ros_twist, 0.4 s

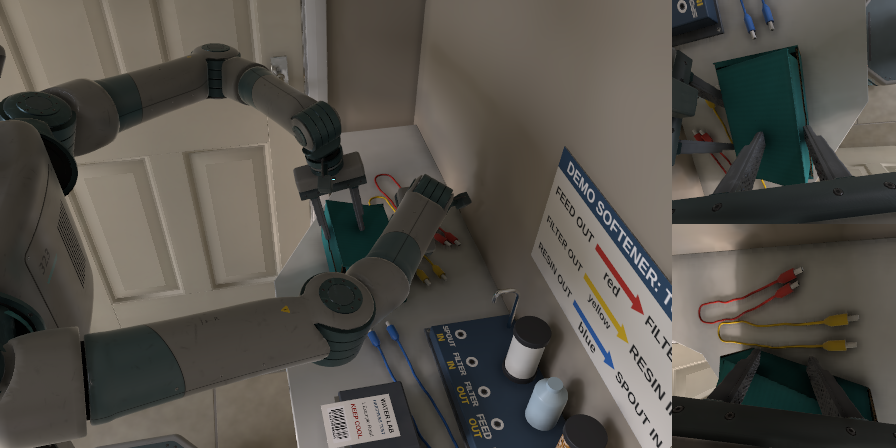R 695 249 54, 0 47 -88, 0 -88 -47, 72. L 573 262 111, 19 0 -98, -98 0 -19, 60. Base. Camera 396 -635 978, 13 72 -68, 98 -18 0

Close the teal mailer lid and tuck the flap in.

right_twist: {linear: {x: 0.000, y: 0.000, z: 0.000}, angular: {x: 0.00, y: 0.00, z: 0.00}}
right_gripper: {position: 0.072}
left_twist: {linear: {x: -0.001, y: -0.001, z: -0.023}, angular: {x: 0.00, y: 0.47, z: 0.00}}
left_gripper: {position: 0.058}
cmd_vel: {linear: {x: 0.000, y: 0.000}, angular: {z: 0.000}}
